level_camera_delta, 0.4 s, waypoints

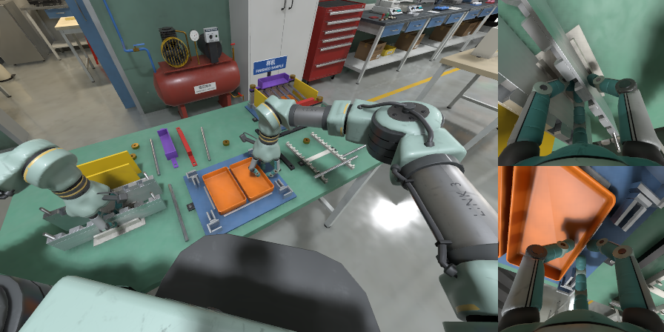R 52 514 426, -5 100 -3, 87 6 48, 22, tips 0 -20 147, 16 10 146, -16 9 146. L -396 499 237, 0 100 0, 48 0 -88, 9, tips 0 19 145, 6 -8 141, -6 -8 141. Base. Camera 1343, 0 75 66, 100 0 0

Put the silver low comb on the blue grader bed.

R521454504500500500501t500500500i501500500m499500500 L519457506500500500491t500477487i490515490m511515490 B500500500
